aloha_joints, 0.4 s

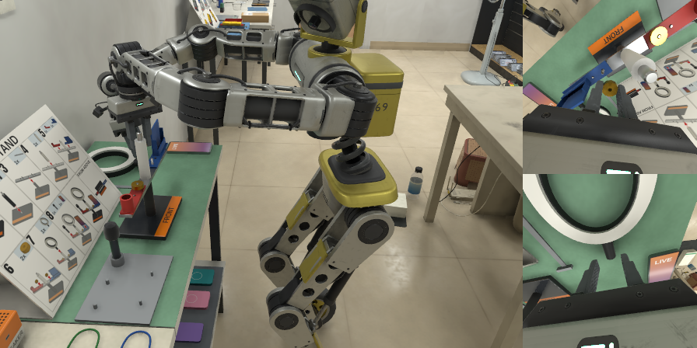R joints 94 15 -122 45 -55 84 34, 548 -176 859, -25 5 -97, -19 -98 0, 40. L joints 100 15 -93 75 100 -92 3, 500 40 989, 0 1 -100, 84 55 1, 25. Torso joints 379. Base. Camera 324 1006 1472, -11 -85 -52, -99 12 1
[1.752, 0.256, -1.628, 1.303, 1.737, -1.610, 0.055, 0.23, 1.646, 0.265, -2.137, 0.790, -0.968, 1.461, 0.589, 0.36, 0.379, 0.000, 0.000, 0.000]

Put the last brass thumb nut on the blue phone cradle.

[1.746, 0.254, -1.626, 1.318, 1.734, -1.604, 0.045, 0.00, 1.646, 0.265, -2.137, 0.790, -0.968, 1.461, 0.589, 0.36, 0.379, 0.000, 0.000, 0.000]
